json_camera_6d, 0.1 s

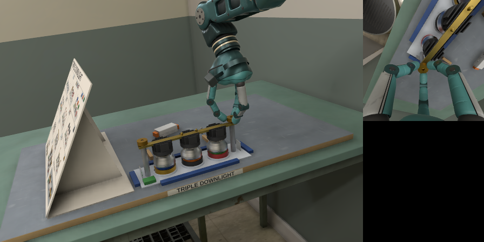R 122 -14 780, 8 90 43, -43 -35 83, 20, tips 0 -19 152, 15 9 152, -16 9 152. Base. Camera 1219, -11 -93 -36
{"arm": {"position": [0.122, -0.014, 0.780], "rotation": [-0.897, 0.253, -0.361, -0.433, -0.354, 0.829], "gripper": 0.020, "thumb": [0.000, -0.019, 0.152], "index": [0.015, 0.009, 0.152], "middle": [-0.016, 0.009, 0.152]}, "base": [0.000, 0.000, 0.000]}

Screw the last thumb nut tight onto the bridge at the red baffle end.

{"arm": {"position": [0.122, -0.015, 0.780], "rotation": [-0.991, 0.076, 0.107, 0.067, -0.409, 0.910], "gripper": 0.005, "thumb": [0.000, -0.013, 0.149], "index": [0.010, 0.004, 0.149], "middle": [-0.011, 0.004, 0.149]}, "base": [0.000, 0.000, 0.000]}
